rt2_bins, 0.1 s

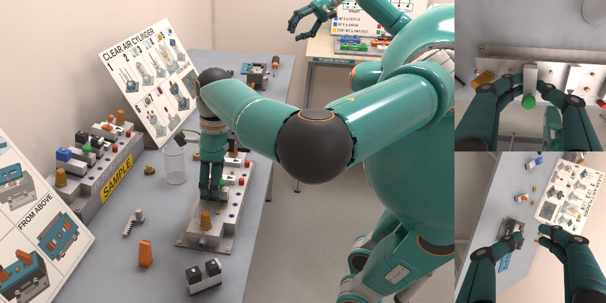R 455 -355 1074, 59 48 -65, 41 51 75, 26, tips 0 -22 145, 12 21 147, -12 21 147. L 388 373 919, 0 4 -100, 24 -97 -4, 14, tips 0 15 145, 12 -16 146, -12 -16 146. Base. Camera 60 968 1438, 38 -76 -53, -90 -45 0

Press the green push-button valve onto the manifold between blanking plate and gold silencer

0 128 128 128 128 128 128 203 128 128 128 128 128 128 128 128 128 128 128 128 128 127 129 255 128 128 128 128 128 128 128 128 128 128 128 128
